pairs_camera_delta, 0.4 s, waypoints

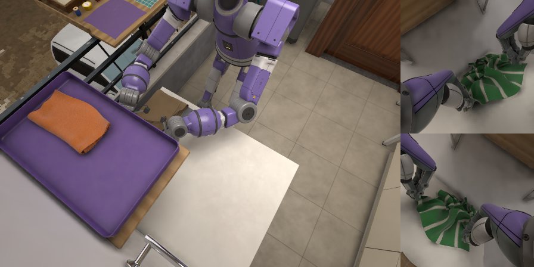R -340 40 962, -6 57 82, -43 73 -53, 0, tips 14 42 125, 21 52 126, 4 50 125, -13 51 122. L -199 125 922, -14 52 84, 68 -57 46, 0, tips 14 -45 125, 22 -49 125, 2 -49 126, -13 -47 122. Base. Camera 1739, -1 -40 -92

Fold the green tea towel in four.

R: position x=+1 y=+0 z=+0 rotation rx=-0.1 ry=-0.1 rz=+0.0 thumb thumb_x=+0 thumb_y=+4 thumb_z=-1 index index_x=+0 index_y=-2 index_z=-1 middle middle_x=+0 middle_y=+0 middle_z=+0 ring ring_x=+0 ring_y=+0 ring_z=+0 | L: position x=+4 y=+2 z=-1 thumb thumb_x=+3 thumb_y=-21 thumb_z=-9 index index_x=-2 index_y=+12 index_z=-5 middle middle_x=+2 middle_y=+8 middle_z=-4 ring ring_x=+0 ring_y=-1 ring_z=+0
